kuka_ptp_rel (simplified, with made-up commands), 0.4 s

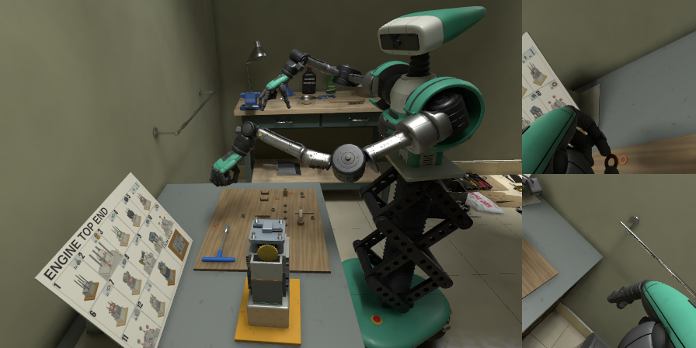R joints 92 68 -67 113 76 -78 35, 508 -245 321, 0 1 -100, 98 17 1, 96, tips 15 -13 123, 23 104 125, 6 106 125, -10 40 66, -22 39 59. L joints 66 12 -45 61 16 -81 51, 687 133 138, -1 1 -100, -93 -36 1, 5, tips 18 -32 107, 18 -60 108, 6 -45 63, -10 -42 56, -22 -42 51. Torso joints 278. Base. Camera 504 1062 646, 5 -89 -44, -100 -4 -4

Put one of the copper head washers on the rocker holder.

L: PTP_REL {A1 8.17, A2 -1.03, A3 3.42, A4 0.96, A5 2.00, A6 -9.14, A7 -4.09}
L: GRIP(0.0)
